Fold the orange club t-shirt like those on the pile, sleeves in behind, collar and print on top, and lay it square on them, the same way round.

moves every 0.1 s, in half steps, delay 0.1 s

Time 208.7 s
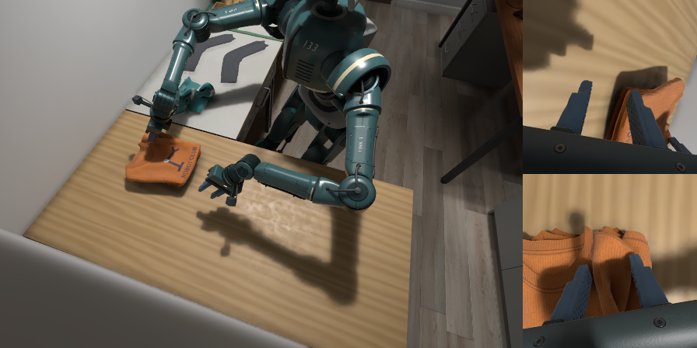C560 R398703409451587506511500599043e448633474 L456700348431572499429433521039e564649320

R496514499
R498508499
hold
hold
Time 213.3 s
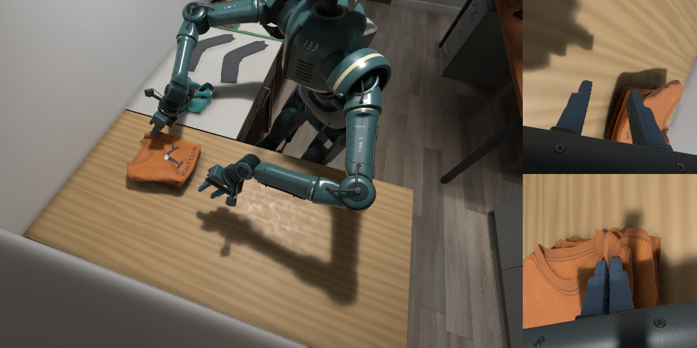C560 R398704412441578480515535593003e445636491 L456700348431572499429433521039e564649320

R499506507482504506500
R500506506483502504500
R500506506486500504500
R502504504490500502500
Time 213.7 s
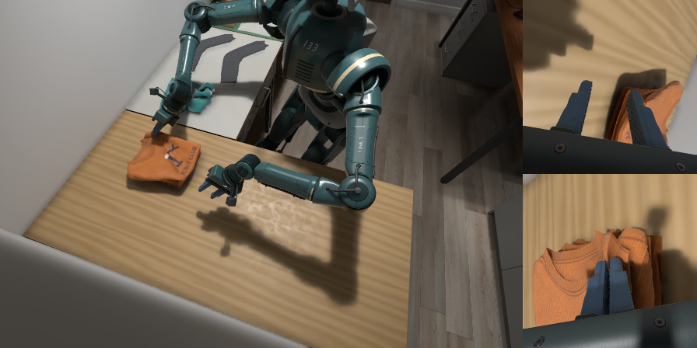C560 R399705413438574473515545588003e445638497 L456700348431572499429433521039e564649320

hold
hold
hold
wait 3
R500500500499502502510
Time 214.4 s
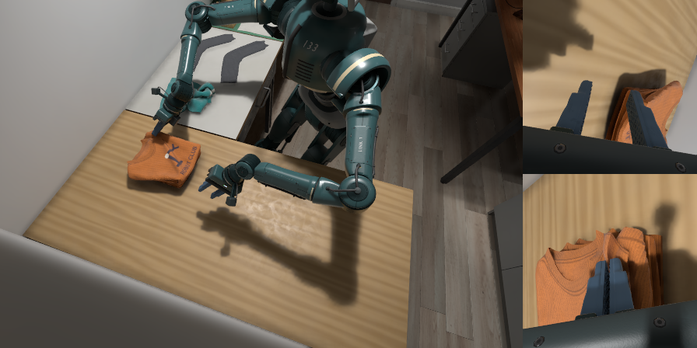C560 R399706413437572469515549586003e446640499 L456700348431572499429433521039e564649320

R500500500496502502500
hold
R500498503497500500508
R502496501
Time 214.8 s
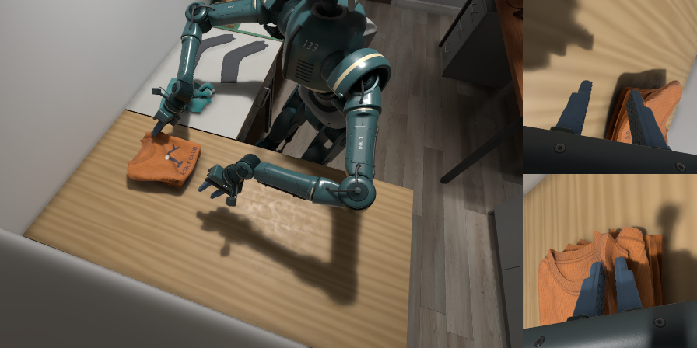C560 R399705413437571469515551585013e446640499 L456700348431572499429433521039e564649320

R503496503499500502507
R503494503499500502500
R505494504499500502505
R505492507500500500500
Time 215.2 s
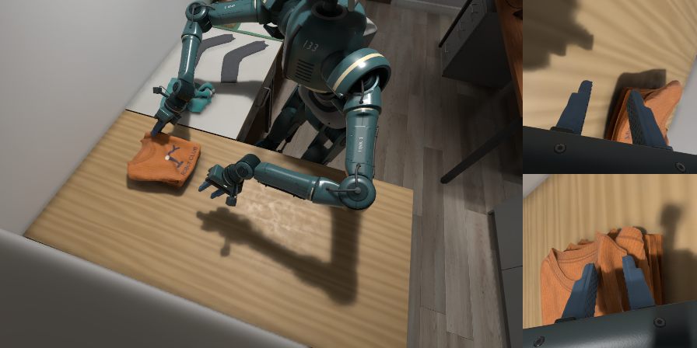C560 R399705414436570468515552584028e446640501 L456700348431572499429433521039e564649320

R506490508501500498505
R508486512504500498500
R508484515507500498500
R510482516508500496500
